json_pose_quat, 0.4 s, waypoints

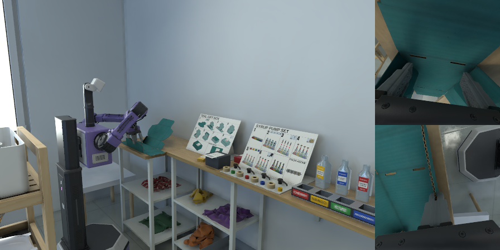R 374 -24 63, 12 0 -99, -99 1 -12, 2. L 457 117 32, -1 -58 -82, 100 -1 0, 94. Base. Camera -615 -1942 602, 60 77 -19, 79 -62 0
{"right": {"position": [0.374, -0.024, 0.063], "rotation": [0.045, -0.703, 0.709, -0.044], "gripper": 0.002}, "left": {"position": [0.457, 0.117, 0.032], "rotation": [0.213, 0.679, 0.669, -0.214], "gripper": 0.094}, "base": [0.000, 0.000, 0.000]}

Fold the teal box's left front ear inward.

{"right": {"position": [0.375, -0.024, 0.058], "rotation": [0.043, -0.705, 0.706, -0.043], "gripper": 0.000}, "left": {"position": [0.459, 0.124, 0.031], "rotation": [0.212, 0.677, 0.671, -0.213], "gripper": 0.054}, "base": [0.000, 0.000, -0.001]}
